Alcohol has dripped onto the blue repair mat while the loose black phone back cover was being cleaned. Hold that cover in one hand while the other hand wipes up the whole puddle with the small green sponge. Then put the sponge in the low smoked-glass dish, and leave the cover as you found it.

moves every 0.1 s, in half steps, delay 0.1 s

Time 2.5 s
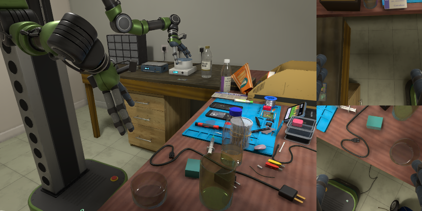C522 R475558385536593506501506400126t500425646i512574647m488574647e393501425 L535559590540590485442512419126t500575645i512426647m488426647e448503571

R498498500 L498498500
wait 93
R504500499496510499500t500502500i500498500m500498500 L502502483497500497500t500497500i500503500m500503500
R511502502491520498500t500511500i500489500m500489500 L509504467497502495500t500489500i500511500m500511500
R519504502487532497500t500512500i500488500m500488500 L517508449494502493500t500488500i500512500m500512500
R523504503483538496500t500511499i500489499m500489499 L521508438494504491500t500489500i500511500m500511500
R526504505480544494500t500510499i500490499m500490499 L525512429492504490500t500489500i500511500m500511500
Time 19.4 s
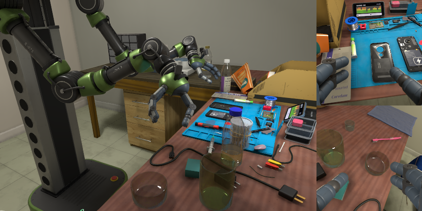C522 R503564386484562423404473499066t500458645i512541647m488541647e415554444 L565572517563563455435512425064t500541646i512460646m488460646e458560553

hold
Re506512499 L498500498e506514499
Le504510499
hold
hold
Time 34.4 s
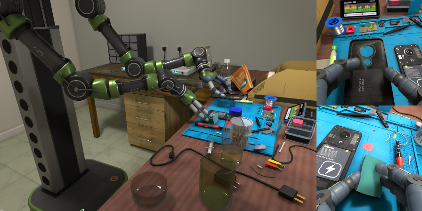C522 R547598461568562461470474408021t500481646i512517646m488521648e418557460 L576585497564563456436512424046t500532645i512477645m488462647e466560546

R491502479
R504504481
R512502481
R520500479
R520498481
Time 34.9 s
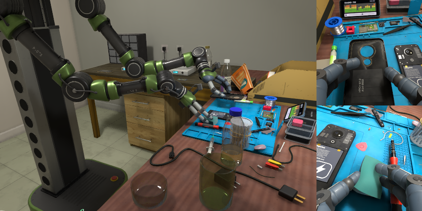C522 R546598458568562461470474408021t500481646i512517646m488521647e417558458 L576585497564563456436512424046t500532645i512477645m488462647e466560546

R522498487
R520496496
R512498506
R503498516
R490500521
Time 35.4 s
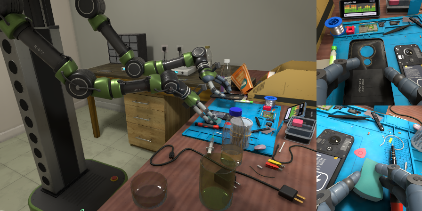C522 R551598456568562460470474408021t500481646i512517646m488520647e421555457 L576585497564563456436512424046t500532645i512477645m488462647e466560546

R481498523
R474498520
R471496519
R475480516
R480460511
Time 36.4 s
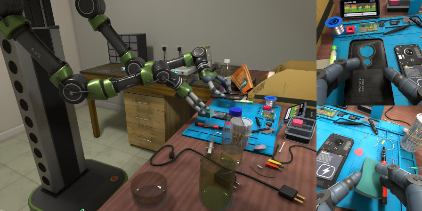C522 R541588456568562461470474408021t500481646i512517646m488521648e414560458 L576585497564563456436512424046t500532645i512477645m488462647e466560546

R437480410
R455488436
hold
hold
R497498495
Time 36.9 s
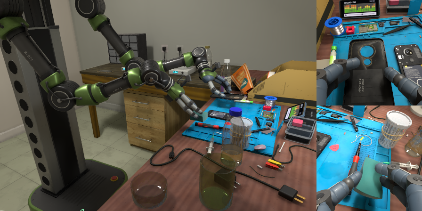C522 R532585443568562461470474408021t500481646i512517646m488521648e405565453 L576585497564563456436512424046t500532645i512477645m488462647e466560546

R498498498
hold
hold
hold
hold
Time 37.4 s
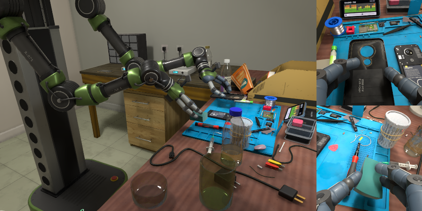C522 R532585442568562461470474408021t500481646i512517646m488521648e405565453 L576585497564563456436512424046t500532645i512477645m488462647e466560546

R484496475
R470496447500502502500
R453494416503502503500
R442494396503504505500
R435494383505504505500
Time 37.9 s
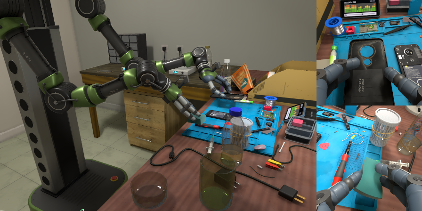C522 R528584435567563460470474408021t500481646i512517646m488521648e403566451 L576585497564563456436512424046t500532645i512477645m488462647e466560546

R431492376505506505500
R428492373505506505500
R428492371504506507500
R428492369504506507500
R428492369506506509500
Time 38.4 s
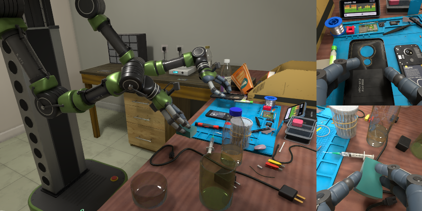C522 R515583410563567460468476408021t500481646i512517646m488521648e397568444 L576585497564563456436512424046t500532645i512477645m488462647e466560546

R428492369508506510500
R430490370511506514500
R430490370514506517500
R432490372517506521500
R434492378520506524500
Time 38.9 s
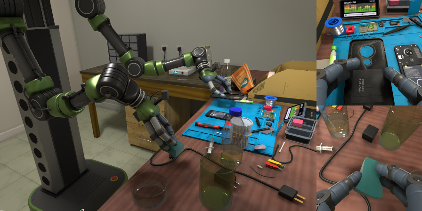C522 R502582385556575463467480408021t500481646i512517646m488521648e396567435 L576585497564563456436512424046t500532645i512477645m488462647e466560546

R440490388522506526500
R448490405522506524500
R458492421519504520500
R470494449
R482496473506502509500
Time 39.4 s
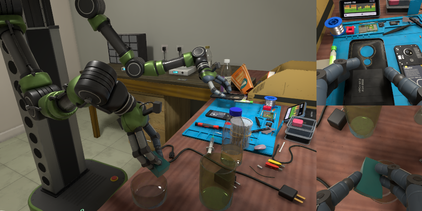C522 R492581365542586473466487407021t500481646i512517646m488521648e401560420 L576585497564563456436512424046t500532645i512477645m488462647e466560546

hold
hold
hold
R500498500
hold
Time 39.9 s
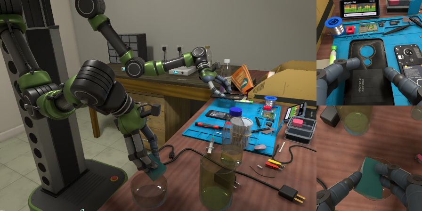C522 R490581363540588474466487407021t500481646i512517646m488521648e403558417 L576585497564563456436512424046t500532645i512477645m488462647e466560546

hold
R496504491505500503500
R491510479510498508500
R488520472513498511500
R488530472513498513500
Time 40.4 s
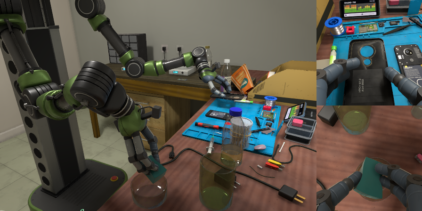C522 R490582361538589476466489406021t500481646i512517646m488521648e403557416 L576585497564563456436512424046t500532645i512477645m488462647e466560546

R491538479511500512500
R493542489508500508500
R497542497
R498538500503500503500
R498534500
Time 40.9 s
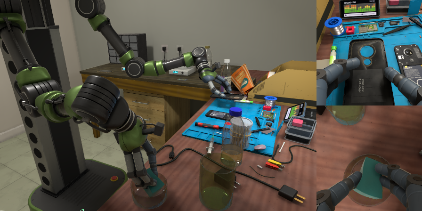C522 R489590358532593482467493406021t500481646i512517646m488521648e405553412 L576585497564563456436512424046t500532645i512477645m488462647e466560546

R498528500
R498518500500500502500
hold
hold
hold
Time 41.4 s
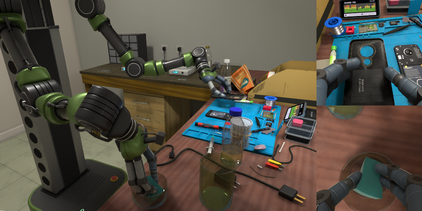C522 R489594358530594483467493406021t500481646i512517646m488521648e406553412 L576585497564563456436512424046t500532645i512477645m488462647e466560546

hold
hold
hold
R498498502
hold
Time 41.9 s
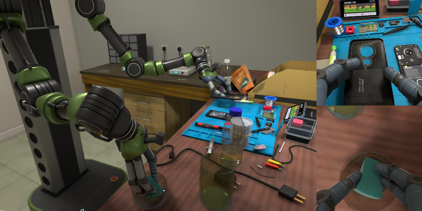C522 R489594358530594483467493406021t500481646i512517646m488521648e406553412 L576585497564563456436512424046t500532645i512477645m488462647e466560546

hold
hold
R498494502t500501499i500501500m500497499
R498488502t500496499i500505500m500501499
R498486500t500490499i500511500m500507499
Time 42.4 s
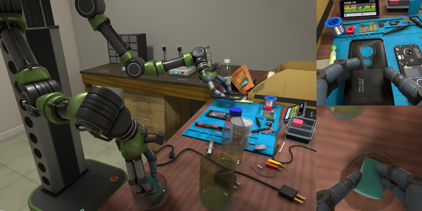C522 R489594358530594483467493406022t500480646i512518646m488521648e406553412 L576585497564563456436512424046t500532645i512477645m488462647e466560546

R500484500t500488500i500513500m500509499 L498500500
R500484500t500490500m500508499 L496514501
R498478500t500495500i500505500m500505500 L496530499
R498468502m500502500 L493546497
R497454503500500498500 L493552495500502498500
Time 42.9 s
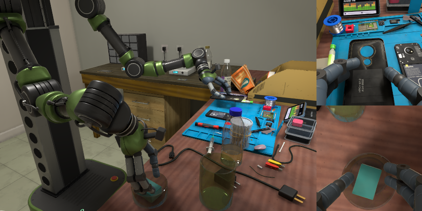C522 R489591358530594483467493406047t500467645i512531647m488531646e406553412 L575587497564563456436512424046t500532645i512477645m488462647e466560546

R492444508494500493500 L495550497
R483440514489500486500 L496544499
R474450522481500478500 L498536498
R467462528473500471500 L498528500
R462472533470500468500 L498518500
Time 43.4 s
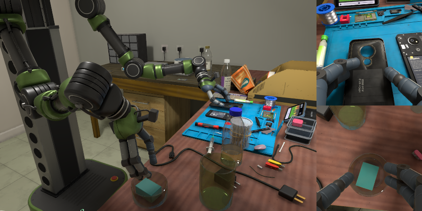C522 R487581360537590477467490406047t500467645i512531647m488531647e403555414 L575597496564562456436513424046t500532645i512477645m488462647e464561546

R461476535468500466500
R464480533470502468500
R468482530473502471500
R473486525478500476500 L498498500
R478488519482500482500
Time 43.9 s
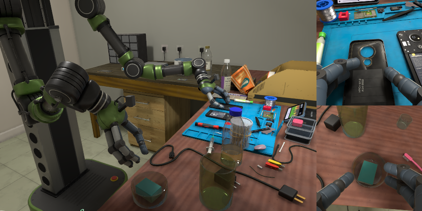C522 R481577366555574460463479410047t500467645i512531647m488531647e390567427 L575598496564562456436513424046t500532645i512477645m488462647e464561546

R485492514489500486500
hold
R497496503497500497500
R498498500
hold
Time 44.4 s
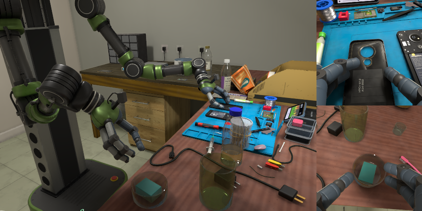C522 R479575368560567456461476411047t500467645i512531647m488531647e384570433 L575598496564562456436513424046t500532645i512477645m488462647e464561546

hold
L498494500t500495499i500499500m500509499
L498492500t500500499i500494501m500505499
L498488500t500509501i500484502m500498500
L498484500t500514501i500479502m500492500
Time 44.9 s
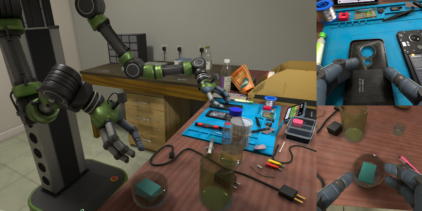C522 R479575368560567456461476411047t500467645i512531647m488531647e384570433 L575598496564562456436513424048t500533645i512474646m488463647e464561546

L496478501t500513501i500483501
L495472503t500508500
L486456509i500496499
L477438517
L464424524
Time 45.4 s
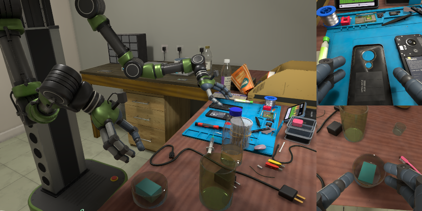C522 R479575368560567456461476411047t500467645i512531647m488531647e384570433 L574593497564562456436513424075t500547646i512455647m488455647e464561546

L458418530
L456424530
L461436527
L470454521
L479470515
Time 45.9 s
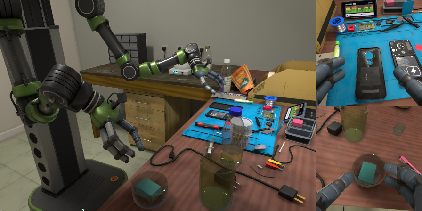C522 R479575368560567456461476411047t500467645i512531647m488531647e384570433 L566579502564562456436513424076t500547646i512454646m488455647e459564548

L486484509
hold
hold
hold
hold
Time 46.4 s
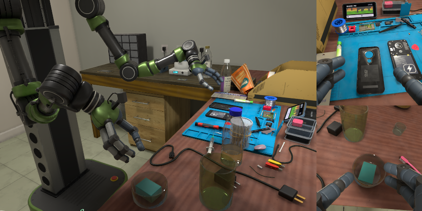C522 R479575368560567456461476411047t500467645i512531647m488531647e384570433 L564576503564562456436513424076t500547646i512454646m488455647e457565549

hold
hold
hold
hold
hold
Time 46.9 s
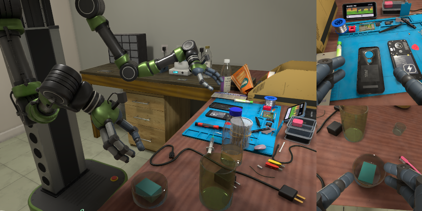C522 R479575368560567456461476411047t500467645i512531647m488531647e384570433 L564576503564562456436513424076t500547646i512454646m488455647e457565549

hold
hold
hold
hold
hold
